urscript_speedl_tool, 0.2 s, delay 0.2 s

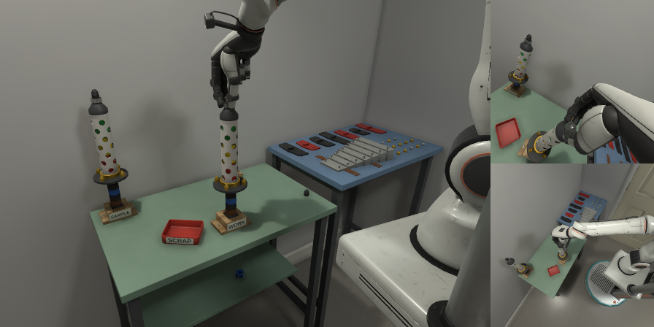R -46 213 851, -1 100 1, -46 -1 89, 18, tips 22 47 176, 34 84 178, 9 89 178, -14 59 80, -31 59 72. Base. Camera 1330, 0 42 91, 100 0 0

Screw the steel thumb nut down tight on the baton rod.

speedl(in_tool([0.001, 0.004, -0.004, 0.00, -0.02, 1.66]), a=5)
rq_move(253)
set_thumb([0.002, 0.006, -0.003])
set_index([0.000, 0.000, 0.000])
set_middle([0.000, -0.005, -0.002])
set_ring([0.000, 0.005, -0.003])
set_little([0.000, 0.000, 0.000])
set_base([0.000, 0.000, 0.00])
